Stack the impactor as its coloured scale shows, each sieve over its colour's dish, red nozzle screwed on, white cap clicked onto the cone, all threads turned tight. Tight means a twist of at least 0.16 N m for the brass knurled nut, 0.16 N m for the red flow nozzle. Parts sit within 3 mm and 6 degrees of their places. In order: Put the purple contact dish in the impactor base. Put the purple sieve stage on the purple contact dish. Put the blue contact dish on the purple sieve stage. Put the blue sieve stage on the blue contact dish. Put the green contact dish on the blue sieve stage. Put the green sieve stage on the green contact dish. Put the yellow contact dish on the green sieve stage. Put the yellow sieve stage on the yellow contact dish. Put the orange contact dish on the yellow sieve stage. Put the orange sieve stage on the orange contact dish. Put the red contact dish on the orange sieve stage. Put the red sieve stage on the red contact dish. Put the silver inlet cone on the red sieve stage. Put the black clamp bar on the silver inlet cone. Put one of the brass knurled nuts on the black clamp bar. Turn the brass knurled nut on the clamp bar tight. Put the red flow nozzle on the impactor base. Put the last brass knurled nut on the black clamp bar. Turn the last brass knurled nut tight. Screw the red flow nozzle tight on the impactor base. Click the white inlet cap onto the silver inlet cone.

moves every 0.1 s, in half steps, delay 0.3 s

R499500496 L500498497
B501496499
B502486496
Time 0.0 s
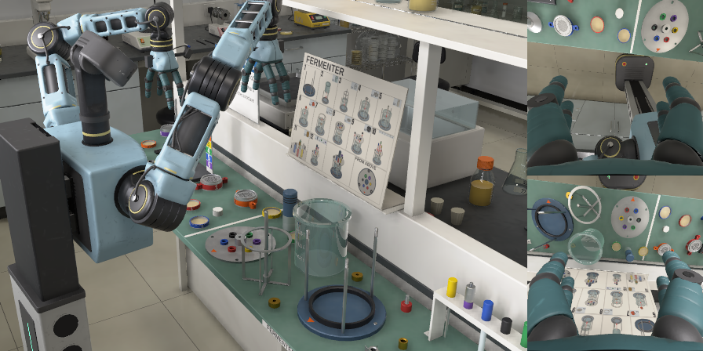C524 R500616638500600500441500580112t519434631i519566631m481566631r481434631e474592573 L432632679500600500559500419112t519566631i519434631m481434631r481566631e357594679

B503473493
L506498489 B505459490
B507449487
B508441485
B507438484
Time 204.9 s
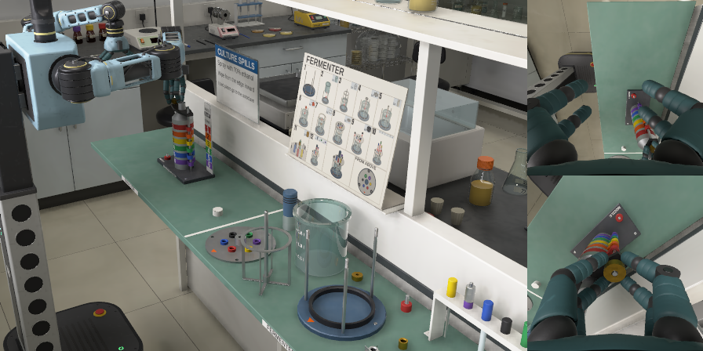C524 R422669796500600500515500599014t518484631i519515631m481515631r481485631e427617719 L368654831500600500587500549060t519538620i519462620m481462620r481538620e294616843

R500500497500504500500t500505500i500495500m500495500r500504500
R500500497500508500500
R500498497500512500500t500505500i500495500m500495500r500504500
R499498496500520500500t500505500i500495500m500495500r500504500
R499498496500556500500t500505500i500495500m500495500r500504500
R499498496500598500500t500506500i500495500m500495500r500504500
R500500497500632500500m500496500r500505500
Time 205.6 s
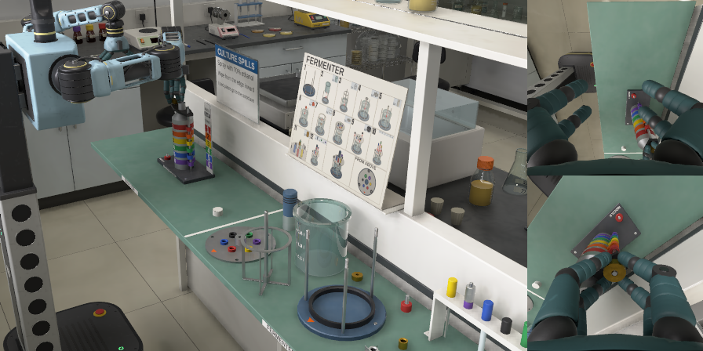C524 R422669796500600500518500598006t518489631i519510631m481511631r481488631e427617719 L368654831500600500587500549060t519538620i519462620m481462620r481538620e294616843

R500500497500646500500t500501499m500499499r500505500
R500500497501650499500t500512494i500483491m500482491r500516492
R500500497501650499500t500523485i500468477m500468477r500530479
R499498499501650499500t500530479i500460465m500459465r500538467
R497498497501650499500m500463467
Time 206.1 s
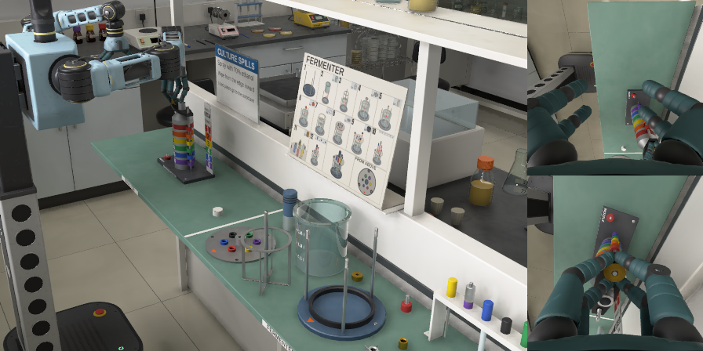C524 R422669796500600499575501566000t518493632i519507632m481507632r481492632e426617720 L367654831500600500587500549060t519538620i519462620m481462620r481538620e294616843

R497496497501652499500i500464468r500534470
R499496499500652500500
R499496499500652500500t499527481
R499496499500650500500
R499496499501650499500r500533471e499504501
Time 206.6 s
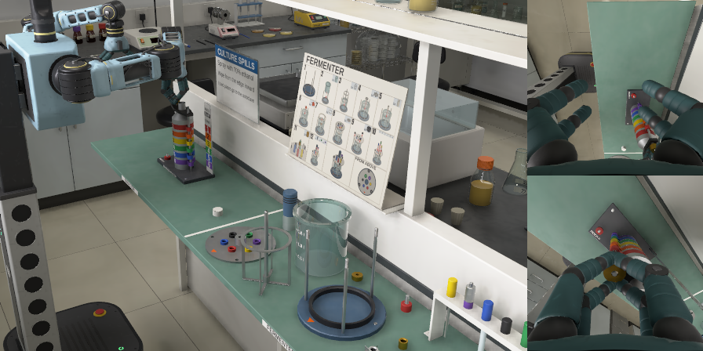C524 R422669796500600500594500466000t519496630i519502629m481504630r481498629e427617719 L368654831500600500587500549060t519538620i519462620m481462620r481538620e294616843

R499496499501650499500
R499496499501652499500m500461466
R500496497500652500500
R500496497500652500500r500532472
R500496497500650500500
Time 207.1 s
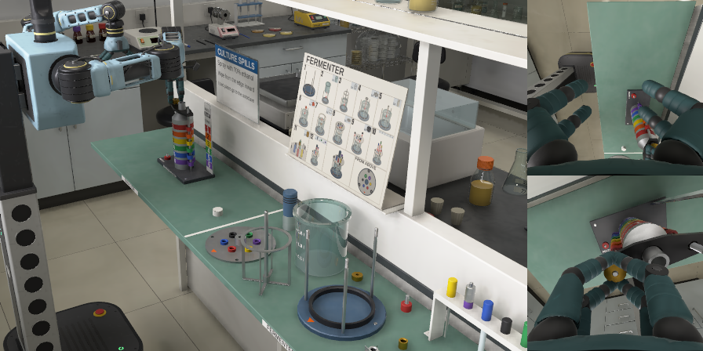C524 R422669796500600500515500401000t520496630i519502630m481505631r481499628e426617720 L368654831500600500587500549060t519538620i519462620m481462620r481538620e294616843

R500496497500650500500m500460465
R500496497500650500500
R497496497500652500500m500459464
R497496497499652499500
R497496497499652499500r500531473
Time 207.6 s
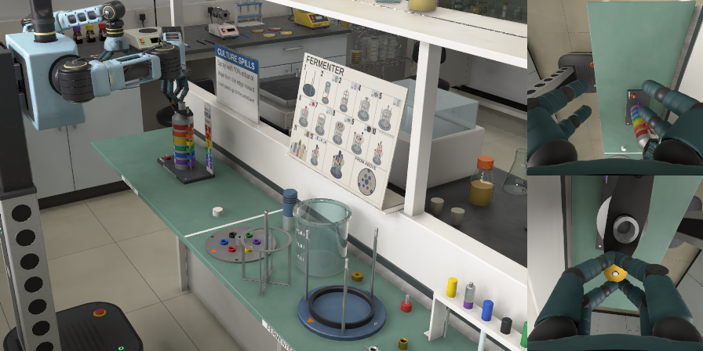C524 R422669796499600500420499440000t520496630i519503630m481506632r481499628e427617720 L368654831500600500587500549060t519538620i519462620m481462620r481538620e294616843

R497496497500650500500r500530474
R497496497501650499500
R497496497501642499500
R499496499500604500500
R499496499500558500500
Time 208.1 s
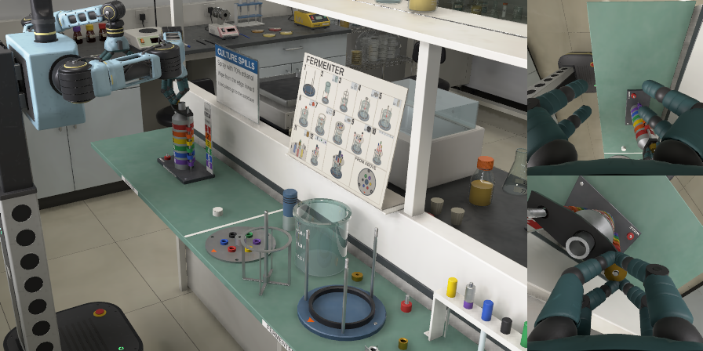C524 R423669796500600499410500543000t520496630i519503630m481506632r481500627e426617720 L368654831500600500587500549060t519538620i519462620m481462620r481538620e294616843

Ri500463467m500458463
hold
hold
hold
R500498497500500500500
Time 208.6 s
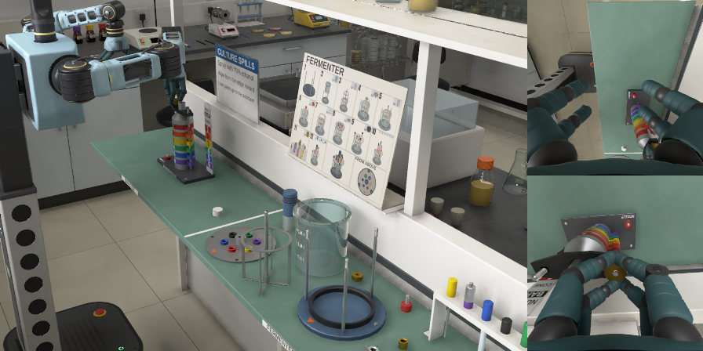C524 R422669796500600500456500590000t520496630i519503630m481507632r481500627e426616720 L368654831500600500587500549060t519538620i519462620m481462620r481538620e294616843

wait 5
Rt499526481i500462466m500459463
Ri500463466r500529474
Rt499524482i500464468m500461465r500527475
R499498499500494500500t499515489i500475480m500471477r500517485
R499498499500488500500t499498498i500498495m500494494r500497499
R499498499501486499500t499486502i500515501m500510500r500482504
R499496499501476499500t499485503i500516502m500512501r500481505
R499496496500438500500i500515503m500515503r500481505
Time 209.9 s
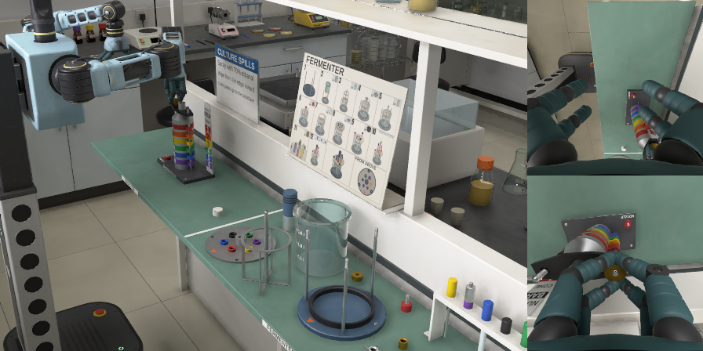C524 R422670796499600499456500590000t520496628i519503630m481507632r481500626e426616720 L368654831500600500587500549060t519538620i519462620m481462620r481538620e294616843

R499498496500396500500t500496501i500508502m500507501r500491502
R499500496500366500500i500501501m500502500r500498501
R499500496501354501500t500502500i500498500m500499500r500502500
R499500496500350500500t500502500m500498500r500503500
R500498497500350500500t500502500i500498500
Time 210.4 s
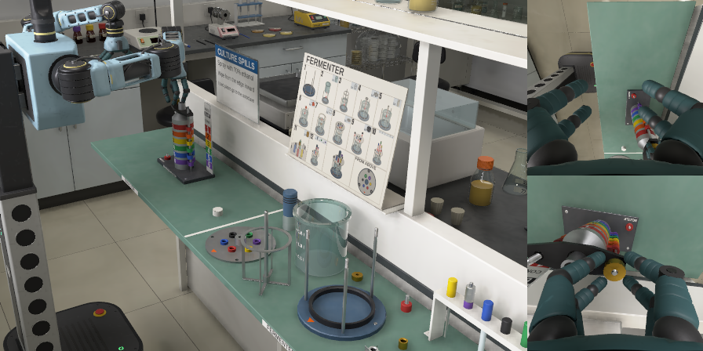C524 R422669796500600500431500572023t519481631i519519631m481519632r481480630e426616720 L368654831500600500587500549060t519538620i519462620m481462620r481538620e294616843

R500498497500350500500r500502500
R500498497500350500500t500501500i500498499m500499499
R499500496500350500500t500501500i500499499m500499499
R499500496500348500500i500499500r500501501
R499498496500348500500m500499500
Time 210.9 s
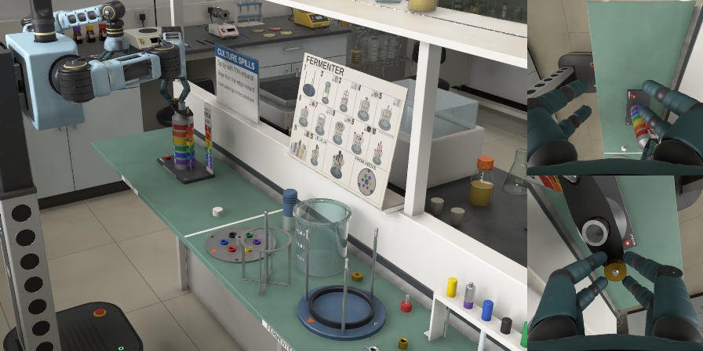C524 R422669796500600500403500475018t519483631i519517631m481517632r481483630e426617720 L368654831500600500587500549060t519538620i519462620m481462620r481538620e294616843

R497498497500348500500t500501500i500499500m500499500r500502500
R497498497500350500500i500499500r500501500
R499500499500350500500r500501500
R500500497501350501500
R500498497501350501500
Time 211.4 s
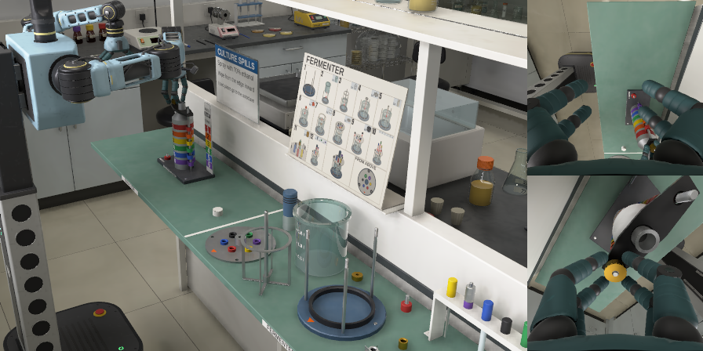C524 R422669796500600499477499403016t519484631i519516631m481516631r481484631e426617720 L368654831500600500587500549060t519538620i519462620m481462620r481538620e294616843

R499498496501350501500
R499498496500348500500
R499500496500348500500
R500500497500348500500
R500498497500350500500
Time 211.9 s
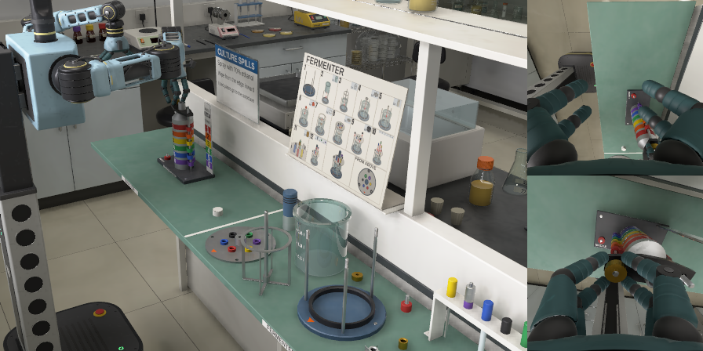C524 R422669796500600500574500433015t519485631i519515631m481516631r481485631e426617720 L368654831500600500587500549060t519538620i519462620m481462620r481538620e294616843

R500498497500350500500
R499498496500350500500
R499498496500350500500
R499500496501350501500
R500500497500360500500
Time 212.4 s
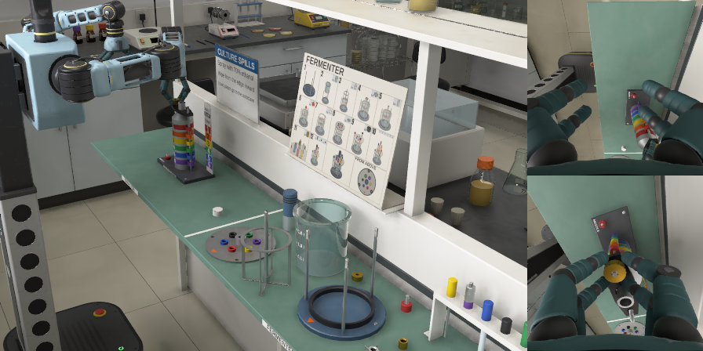C524 R422669796500600500594500534014t519485631i519515631m481516631r481485631e426617720 L368654831500600500587500549060t519538620i519462620m481462620r481538620e294616843

R500500497500402500500
R500498497500446500500
hold
hold
hold
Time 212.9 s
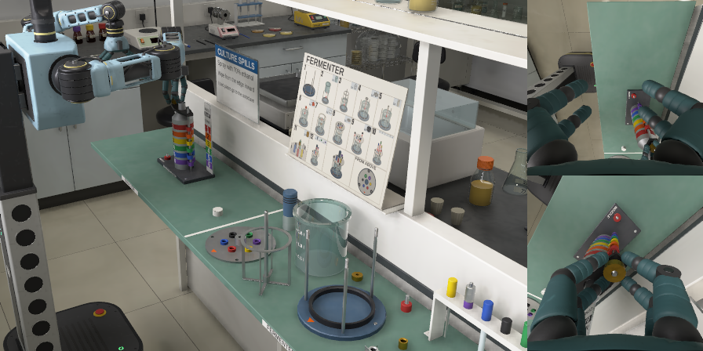C524 R422670796500600500522500598014t519485631i519515631m481516631r481485631e427617719 L368654831500600500587500549060t519538620i519462620m481462620r481538620e294616843

R499498496500502500500i500499500m500499500r500501500
R499500496500506500500t500504500i500495500m500495500r500505500
R499500496500510500500
R500500497500512500500t500504500i500495500m500495500r500505500
R500498497500520500500t500504500i500495500m500495500r500505500
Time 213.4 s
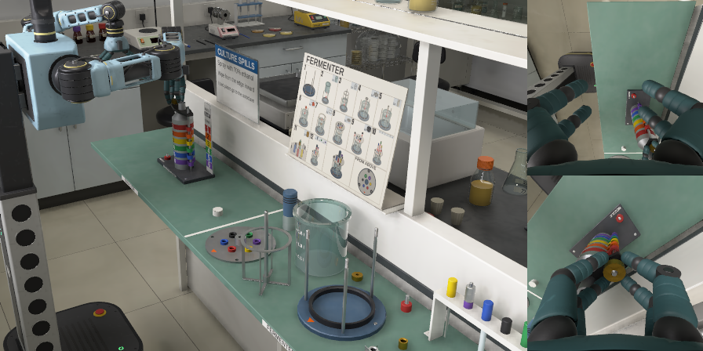C524 R422669796500600500514500599014t519485631i519515631m481515631r481485631e427617719 L368654831500600500587500549060t519538620i519462620m481462620r481538620e294616843

R500498497500556500500t500504500i500495500m500495500r500505500
R499498496500598500500t500504500i500495500m500495500r500505500
R499498496500632500500t500505500i500496500m500496500r500504500
R499498496500646500500t500505497i500492496m500492496r500508496
R499500496500650500500t500516491i500476485m500475485r500524485
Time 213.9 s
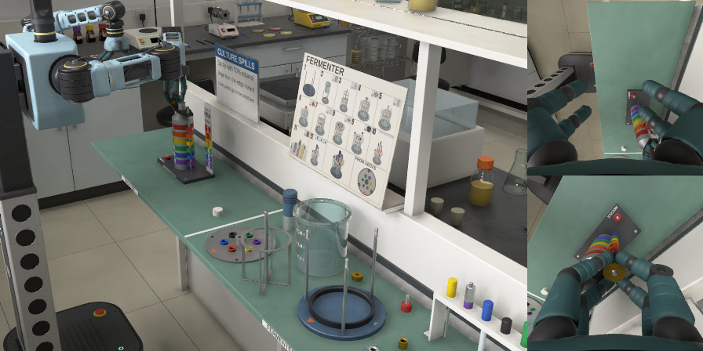C524 R423669796500600500534500594000t519491631i519508631m481508631r481492631e427617719 L368654831500600500587500549060t519538620i519462620m481462620r481538620e294616843

R497500497501650499500t500524483i500463470m500463470r500537470
R497498497501652499500t499526481i500462467m500461466r500538466
R497496497501652499500m500463468r500536469
R499496499500652500500t499525483
R499496499500650500500i500464469
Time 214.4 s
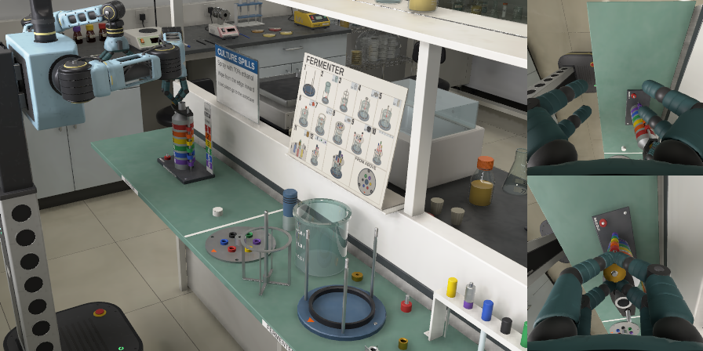C524 R423670796500600500598500519000t519495629i519504630m481504630r481498629e427617719 L368654831500600500587500549060t519538620i519462620m481462620r481538620e294616843

R499496499500650500500
R499496499501652499500
R500496497501652499500i500463468m500462467
R500496497500652500500
R500496497500652500500r500534470
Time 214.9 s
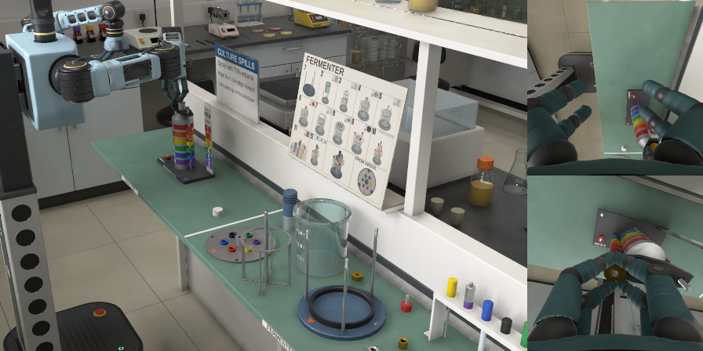C524 R422670796500600500563500422000t519496628i519504630m481505630r481498629e427617720 L368654831500600500587500549060t519538620i519462620m481462620r481538620e294616843

R500496497500652500500
R500496497500650500500
R500496497500650500500
R499496496500650500500m500461466e499506504
R499496496499652499500
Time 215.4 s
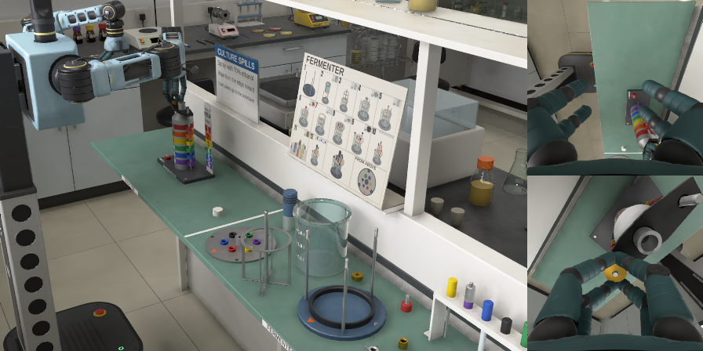C524 R422670796500600500461500408000t519496628i519504630m481506631r481499628e427616719 L368654831500600500587500549060t519538620i519462620m481462620r481538620e294616843

R497498497499652499500
R497498497500652500500
R497498497500652500500i500462467m500459465
R497496497500652500500r500531472
R497496497500652500500r500531473
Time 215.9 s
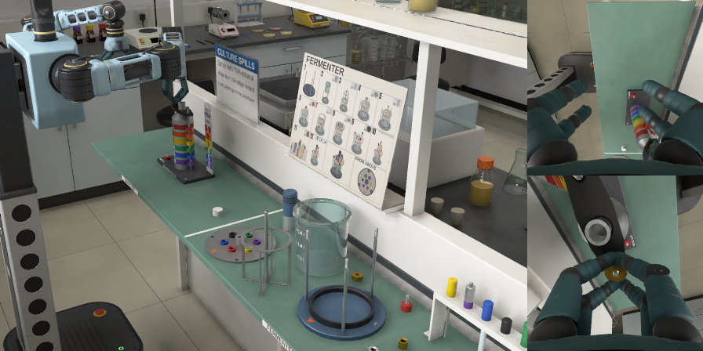C524 R423670796500600499400500491000t519496628i519505631m481507632r481500628e427617720 L368654831500600500587500549060t519538620i519462620m481462620r481538620e294615843

R497496497500642500500
R499496499501602499500
R499496499500556500500
Rm500458464
R497496500500506500500
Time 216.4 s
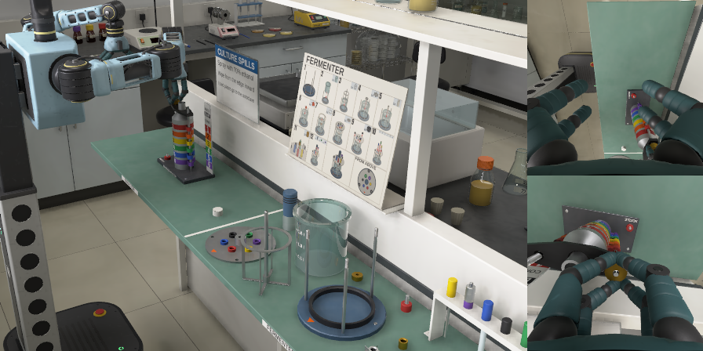C524 R423670796499600500443500582000t519496628i519505631m481508632r481501627e427617719 L368654831500600500587500549060t519538620i519462620m481462620r481538620e294615843

hold
Rm500458463
hold
R499498499500500500500
hold
hold
